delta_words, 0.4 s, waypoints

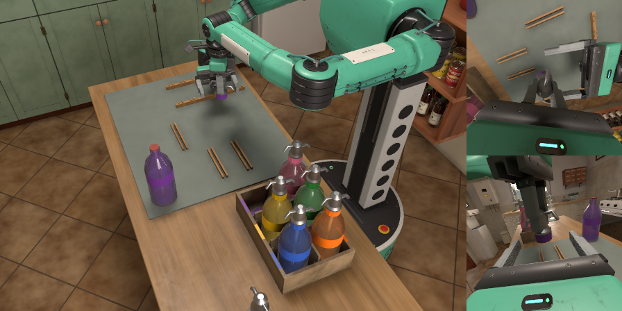R -58 873 1153, 22 1 -97, -97 -1 -22, 104. L -50 838 1132, 1 100 0, 12 0 99, 27. Base. Camera 1055, -1 71 70, 100 2 0

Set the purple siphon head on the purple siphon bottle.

R left 53 down 14 near 32 cw 7 L right 22 up 16 near 15 ccw 3 close 26 B500500500
